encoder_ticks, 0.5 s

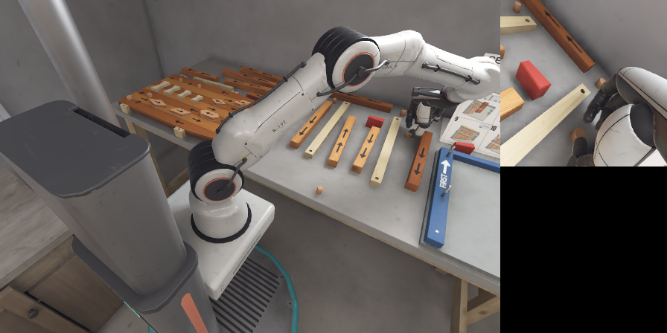R joints 40 45 63 20 68 -96, 699 -374 884, 0 0 -100, 94 34 0, 14, tips 24 42 154, 24 92 157, 9 62 105, -14 57 93, -30 56 84. Torso joints 421. Base. Camera -234 -299 1409, 60 41 -69, 55 -83 -1
2505,2556,2767,2271,2820,960,14,24,42,154,24,92,157,9,62,105,-14,57,93,-30,56,84,421,0,0,2048

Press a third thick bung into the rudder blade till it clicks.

2506,2562,2776,2282,2806,952,5,24,47,154,26,82,157,9,62,105,-14,57,93,-30,56,84,421,0,0,2048
